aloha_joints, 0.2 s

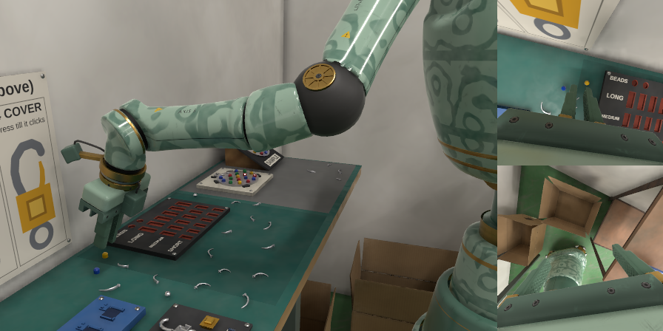R joints 32 -10 15 90 97 155 97, 479 -267 153, 0 0 -100, 0 -100 0, 110. L joints -30 31 56 76 66 -71 18, 105 733 51, 23 30 -93, 81 -58 1, 13. Torso joints 420. Base. Camera -585 639 392, 93 -21 -31, -22 -97 -1
[-0.530, 0.550, 0.981, 1.319, 1.154, -1.242, 0.318, 0.12, 0.564, -0.167, 0.266, 1.578, 1.685, 2.709, 1.692, 1.00, 0.420, 0.000, 0.000, 0.000]

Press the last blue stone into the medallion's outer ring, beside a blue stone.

[-0.525, 0.569, 0.996, 1.203, 1.178, -1.177, 0.200, 0.12, 0.564, -0.167, 0.266, 1.578, 1.686, 2.708, 1.693, 1.00, 0.420, 0.000, 0.000, 0.001]
